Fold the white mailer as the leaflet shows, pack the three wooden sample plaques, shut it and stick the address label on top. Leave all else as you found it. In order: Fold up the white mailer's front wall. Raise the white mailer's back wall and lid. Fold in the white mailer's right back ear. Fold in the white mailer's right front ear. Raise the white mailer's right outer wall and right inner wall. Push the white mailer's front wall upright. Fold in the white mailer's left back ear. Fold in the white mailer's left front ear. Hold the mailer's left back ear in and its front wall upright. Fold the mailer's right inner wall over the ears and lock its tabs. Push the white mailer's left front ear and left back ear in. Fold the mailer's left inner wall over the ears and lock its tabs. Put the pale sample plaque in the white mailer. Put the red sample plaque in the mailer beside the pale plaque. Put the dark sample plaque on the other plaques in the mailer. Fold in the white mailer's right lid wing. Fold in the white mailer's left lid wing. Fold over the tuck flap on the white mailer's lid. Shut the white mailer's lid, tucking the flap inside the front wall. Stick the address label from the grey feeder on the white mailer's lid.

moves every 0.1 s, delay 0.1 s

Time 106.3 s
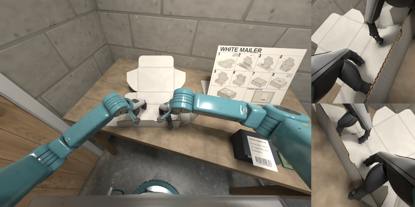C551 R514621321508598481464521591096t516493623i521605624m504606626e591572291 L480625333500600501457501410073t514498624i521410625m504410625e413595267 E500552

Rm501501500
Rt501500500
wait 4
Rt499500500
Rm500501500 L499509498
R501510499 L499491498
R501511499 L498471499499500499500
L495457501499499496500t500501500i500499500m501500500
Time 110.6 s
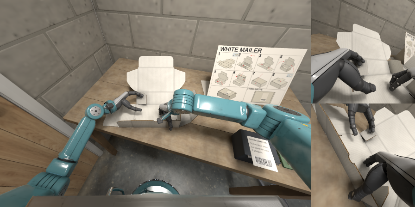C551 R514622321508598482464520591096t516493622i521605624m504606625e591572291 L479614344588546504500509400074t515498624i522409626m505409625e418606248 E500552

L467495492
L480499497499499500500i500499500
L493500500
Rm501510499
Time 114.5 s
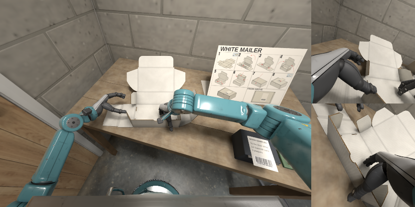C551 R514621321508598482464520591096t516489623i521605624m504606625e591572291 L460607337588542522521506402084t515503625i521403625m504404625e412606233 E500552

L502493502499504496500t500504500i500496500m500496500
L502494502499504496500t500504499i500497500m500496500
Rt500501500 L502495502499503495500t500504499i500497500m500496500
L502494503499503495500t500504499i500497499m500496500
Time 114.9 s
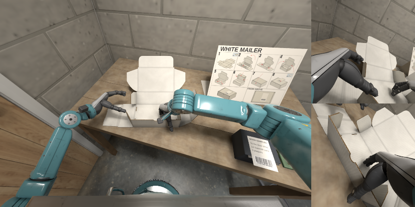C551 R514621321508598481464520591096t515487623i521605624m504607625e591572291 L461604337592537517516504401095t515508624i522398625m504398625e410605235 E500552

L501493503499503496500t500504499i500496499m500495500
Rt500503501m501510498 L501494502499503496500i500498499m500497499
L501495502499503495500t500504498i500496498m500495498
L502494502499504495500t500507497i500495497m500495497
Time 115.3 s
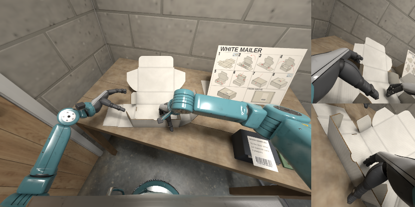C551 R514621321508598481463521591096t515487622i521605624m504607625e591572291 L462600337595530512512502401096t515513623i522394624m504393625e410605238 E500552

Rm501509499 L502493503499504495500t500506497i500494497m500495497
L501495502
Rt501503501 L501498502499501498500t500501499
hold
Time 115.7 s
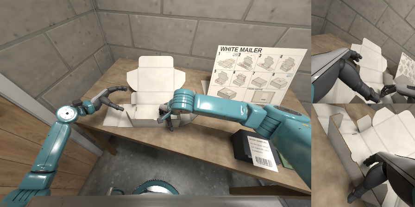C551 R514621321508598481463521591096t515487623i521605624m504607625e591572291 L463597337597525507508500400096t515519620i522388621m504388622e410604240 E500552

hold
hold
L514507512499502494500i499501500m500500501
L528512523497504488500t500499500m500499500
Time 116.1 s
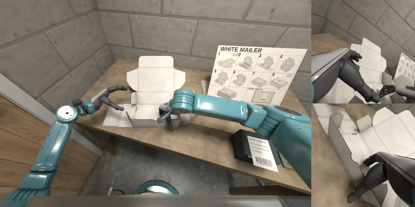C551 R514621321508598481463521591096t516487623i521605624m504607625e591572291 L463597337597523507507500400096t515519620i522388621m504387621e412605242 E500552

Rt500501500m501508500 L534515527497504486500m500501500
Rt500500499 L530516524497503487500m500501500
Rt499500499 L519519513498502492500
Rt499500500 L507519500
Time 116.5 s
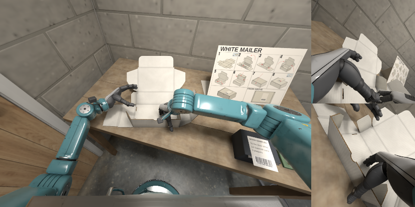C551 R514621321508598481463521591096t515485622i521605624m504607625e591572291 L475602346600506501501496400096t515517620i521389621m504388622e422606250 E500552

Rt499500500m502507499 L500512488
L499503481
Rt500499499 L500497477
Rt501500500 L499497476
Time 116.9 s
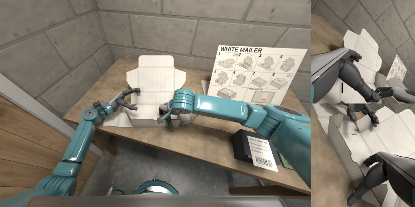C551 R514621321508598481463521591096t514483620i521605624m504607625e591572291 L477606342600504500500495400096t515517620i521389621m505388622e424608246 E500552

Rt501502500 L499499485m499501501
hold
Rt501502501m501507500 L500501501m498501501
hold
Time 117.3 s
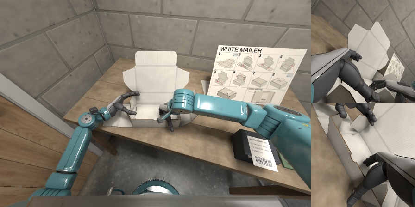C551 R514621321508598481463521591096t514481619i521605624m504607625e591572291 L477605335600504500501495400096t515517620i521389621m505387622e423609240 E500552

hold
L500504491m498502500
L500506481
L500509481504500500500
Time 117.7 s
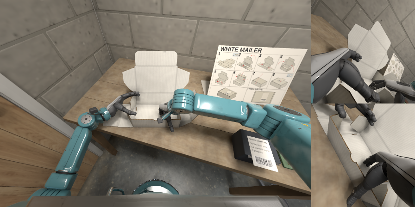C551 R514621321508598481463521591096t515482620i521605624m504606625e591572291 L477605333600504500500496400096t515517620i521389621m505388622e422609236 E500552

Rt500501500 L499513488508500499500
L500515495512500499500m498500500
L500516500513500500500e509501502
Rm501507499 L500513502509501500500m497499500e503500504
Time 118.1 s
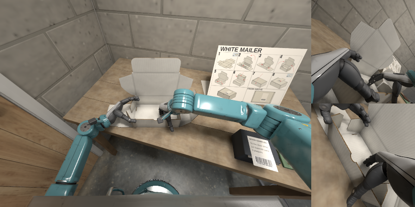C551 R514621321508598481463520591096t515481619i521605624m504607625e591572291 L477608328600504501501508400096t515517620i521389621m506389623e426610232 E500552

Li500499500e500500503
Lt500496501i500502500m497501500
Lt500492503i500505502m497503501
L500504502497500499500t500493502
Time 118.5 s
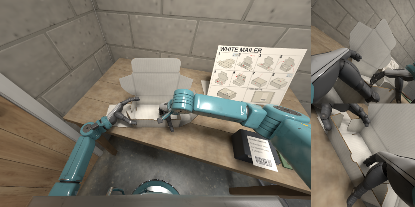C551 R514622321508598481463521591096t515481619i521605624m504607625e591572291 L477610328600504501500518402096t515517620i521389621m507389622e427611234 E500552

R501503498 Lt500497501i500501500
R501491495 L500504503t500497501
R500475494497499499500t500502501m501504500e501486507 Lt500497501i500500501
R501461495499498500500t500504503m500497501e503480509 Lt500499500i500500501
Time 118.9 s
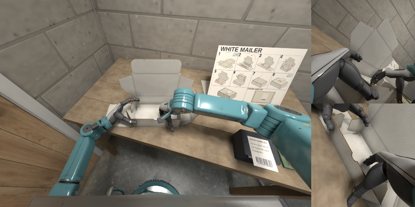C551 R515620319509597479463523590096t515482619i521605624m505612625e591571291 L477611328600504501500517401096t516513621i521392622m508391623e427610233 E500552

R504460497502496501500t500505504i500499501m499492501e507480506 Lt500501500
R508468501506492501500t500505503
R511474505508489502500t500504501i500497501m500497500 Lt500502500i500499499
R513477506510487502500t500508502i500494502m500498500 Li500498499
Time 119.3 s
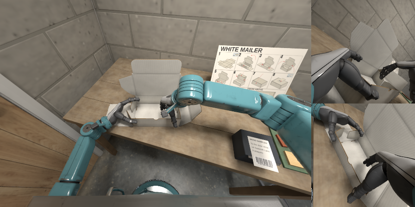C551 R516605318509598483458519589096t515488623i521605624m504606626e594563293 L477611328600504500500517401096t515513621i521392623m508390623e427610233 E500552

R515479507511486502500t500503501i500497501 Lt500501500
R515480507511486502500t500505502i500497501m500499500 Lm496500501
R516481508510486503500t500513503i500492502m500496501 Lt500501500
R518483508510486503500t500501500i500500499m500496500
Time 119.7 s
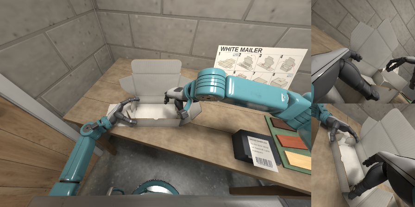C551 R522596321508600501440504580094t515494625i521600626m504605626e604559289 L477611328600504500500517401096t515515621i521391622m508390623e427610233 E500552

R520486508510486503500t500499499m500496500
R522488509510485504500i500502498m500497499 Li500499500
R524491509509485504500i500498500m500496500
R526494509508485504500t500500499i500497500m500495500 Lt500499500
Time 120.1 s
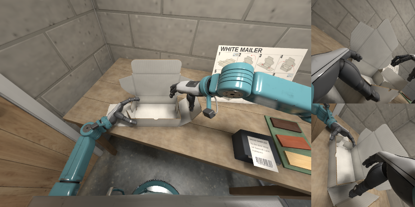C551 R530589325501599516425490565087t515497625i521598625m504600626e616555279 L477611328600504500500517401096t515517621i521390622m508389624e427610233 E500552

R528496509508484503500t500502499i500495500m500495500
R530497510508484504500t500503500m500496500
R532499510508484504500t500504500i500496500m500495500
R533500511508484504500t500504500i500499500m500499500
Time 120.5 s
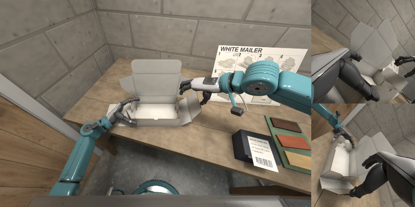C551 R541586329490596527413479545080t515499624i521593626m504594625e627550267 L477611328600504500500517401096t515516621i521390622m508389624e427610233 E500552

R532500511508484504500t500514501i500492501m500496500
R532500511508485504500t500503500i500496500m500496500
R533504511507485503500t500503500m500495500
R535511509505486503500t500498500i500502500m500499500
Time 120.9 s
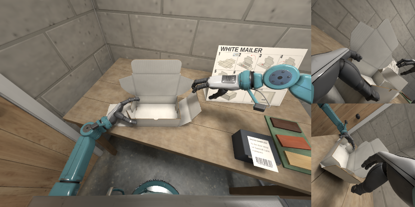C551 R554586334478591534407469521065t515508625i521587626m504589625e631549258 L477611328600504500500517401096t515516621i521390622m508389624e427610233 E500552

R536519508504488504500t500512500i500494500m500496500
R538527507502490504500t500499500i500499500m500498500e497510501
R531525505501493502500t500500499i500498499m500497499
R515514503501496501500m500499500
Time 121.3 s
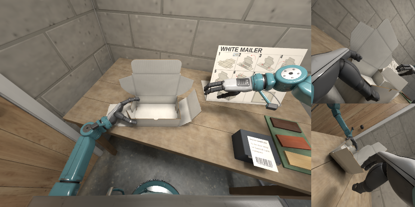C551 R571594338465587534407463502060t515511625i521585626m504585625e630554257 L477611328600504501500517401096t515516621i521390622m508389624e427610233 E500552

R503504501
hold
hold
L500502501m497501500
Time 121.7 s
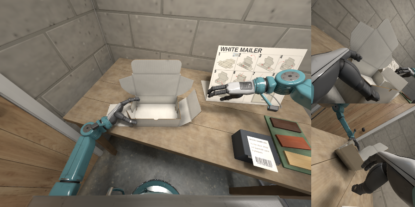C551 R573596338464587534408462499061t515509624i521584625m504585625e630554258 L477611328600504500500517401096t515516621i521390622m508389624e427610233 E500552

L500501501t500501499i500499499m497500499
L500501501t500503498i500498498m497498498
Lt500504498i500497498m497496498
Lm497496498
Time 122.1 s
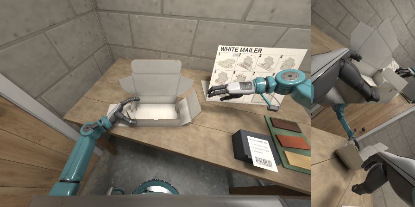C551 R573596338464587534407462500061t515509624i521584625m504585625e630554258 L477611328600504500500517401096t515518619i521389621m507388622e427610233 E500552

Lt500502499i500498499
Lm496499499
hold
Lm495500499
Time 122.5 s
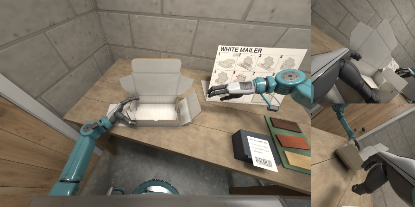C551 R573596338464587534407462500061t515509624i521584625m504585625e630554258 L477611328600504500500517401096t515521618i521386619m507385621e427610233 E500552

Lm495500499
R493505501498500500500 Lm494500500
R482512503496499500500 Lt500498501i500501501m497500501
R474516504495498499500 Lt500494502i500503501m498502501
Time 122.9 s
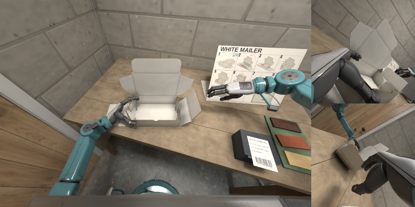C551 R572597339464587533407462500061t515509624i521584625m504585625e630555258 L477610328600504501500517401096t515521618i521386619m506385620e427610233 E500552

R472516504495498500500
R475510503496499500500 Li500503501
R479503502498499500500
R483497501 L500502501
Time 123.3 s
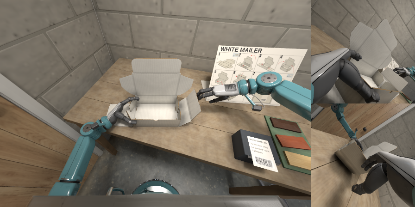C551 R561603339464589526407463500061t515509624i521584625m504585625e625559264 L477611328600504501500517401096t516517619i521389620m507386620e427610233 E500552

R486495500500500501500 Lt500496502i500501501m497502501
R487495500 Li500502501
R487496501500500502500e499498504 Lt500498501i500501500
R487497500
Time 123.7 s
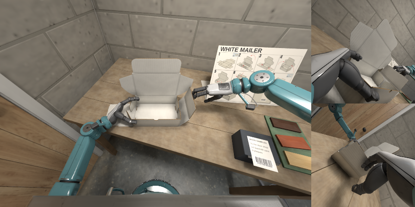C551 R555601340463589526408462500061t515509624i521584625m504584625e624560266 L477610328600504500500517401096t515515620i521391622m507387621e427610233 E500552

R488497500500500502500 Lt500501500i500499500
R491497500 Li500498500
R495499501 Lt500502500
hold
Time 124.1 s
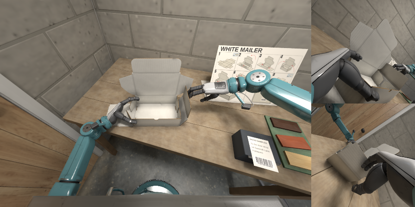C551 R550599339461588526409460500060t515509624i521584625m504584625e623559268 L477610328600504500500517401096t515516621i521390621m507388621e427610233 E500552

Lm497501501
Lt500499500
hold
Lt500499500
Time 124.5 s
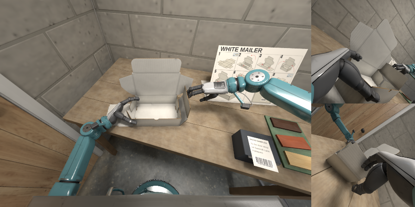C551 R550599339461588526409460500060t515509624i521584625m504584625e623559268 L477610328600504501500517401096t515518620i521389621m507388622e427610233 E500552

hold
R500501499
hold
hold
Rm499501499
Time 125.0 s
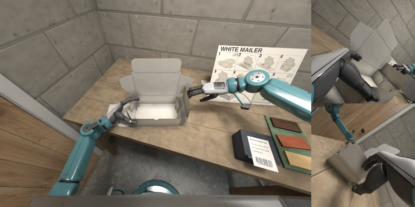C551 R550600339461588526409459500060t515509624i521584625m504584625e623559268 L477610328600504501500517401096t515517620i521389621m507388622e427610233 E500552

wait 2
L500504500
R497500501 L500505500e494498500
R485501503500499502500m500500501 L500506500e491498500
R471503505500499504500 L499507500e492498500
R465508504500499505500m501500501
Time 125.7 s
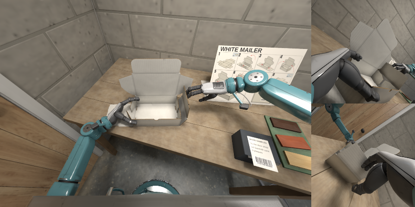C551 R547600340460588526409459500061t515509624i521584625m503585625e622560269 L477611328600504501500517401096t515517620i521389621m508388622e425610233 E500552

R466512502500499504500
R468519501500499500500
R472523501500500497500i501501501
R483516501
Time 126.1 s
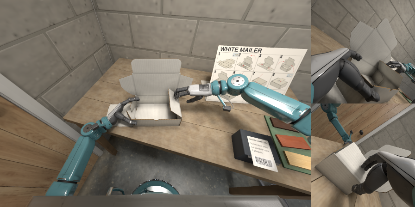C551 R533604340455586525411454498060t515509624i521583625m504585626e616566274 L477611328600504500500518402096t515517620i521389621m509387622e424610233 E500552

hold
hold
hold
R499501500
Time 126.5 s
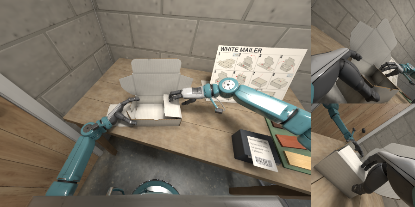C551 R529608341457587525410456499061t515509624i521585626m504585626e614567276 L477611328600504500500518402096t516517620i521389621m509387622e424610233 E500552

R499504500500500496500t500501500i500499500m500499500 L500506501
R499510501500499489500 L499508501
R500512502500499484500t500503500i500496499m500497499e497483514 L499508501m495501501
R499510502500500485500t500503500i500496500m500497500e497482514
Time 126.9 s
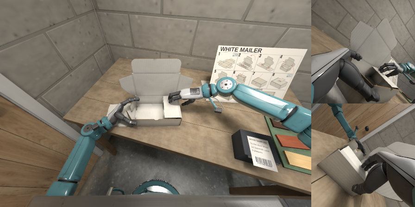C551 R529611341465590525406465498060t515510624i521585626m504584626e613566277 L477612328600504500500518402096t516517620i522389621m510387622e425610234 E500552

R499507501500500487500t500505500i500501500m500495500
R498505501500500490500t500507500i500496500m500498500 L500507500
R498505502499500493500
R499504503t500503500
